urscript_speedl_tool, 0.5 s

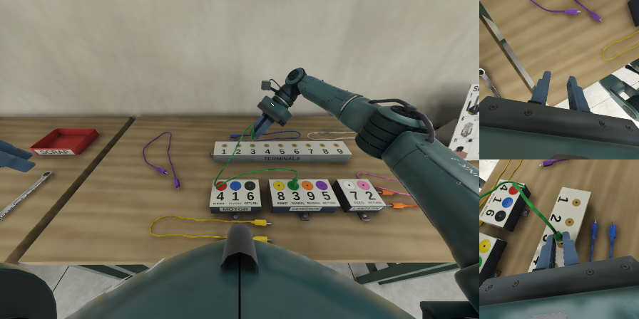R 55 337 458, -62 71 -34, -49 -1 87, 14. L -421 221 214, 22 94 25, 74 0 -67, 30. Base. Head 0 46. Camera 430, 0 72 70, 100 0 0

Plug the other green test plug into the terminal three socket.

speedl(in_tool([-0.015, -0.002, 0.013, 0.00, 0.00, 0.00]), a=5) # right
rq_move(254) # right
speedl(in_tool([0.000, 0.000, 0.000, 0.00, 0.00, 0.00]), a=5) # left
rq_move(187) # left
set_base([0.000, 0.000, 0.000])
set_head([0.00, 0.00])
